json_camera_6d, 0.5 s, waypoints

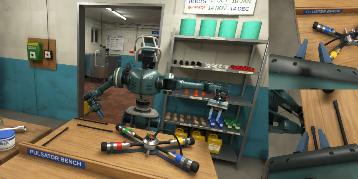R -261 224 1386, 58 82 5, -23 22 -95, 28. L 474 178 1008, -46 79 -40, -82 -21 54, 32. Base. Camera 633, 8 -97 -24
{"right": {"position": [-0.261, 0.224, 1.386], "rotation": [0.784, -0.536, -0.313, -0.231, 0.216, -0.949], "gripper": 0.028}, "left": {"position": [0.474, 0.178, 1.008], "rotation": [-0.345, -0.572, -0.744, -0.818, -0.205, 0.537], "gripper": 0.032}, "base": [0.000, 0.000, 0.000]}

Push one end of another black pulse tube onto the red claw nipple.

{"right": {"position": [-0.242, 0.279, 1.398], "rotation": [0.784, -0.536, -0.313, -0.231, 0.216, -0.949], "gripper": 0.028}, "left": {"position": [0.473, 0.178, 1.008], "rotation": [-0.346, -0.572, -0.744, -0.818, -0.205, 0.537], "gripper": 0.032}, "base": [0.000, 0.000, 0.000]}
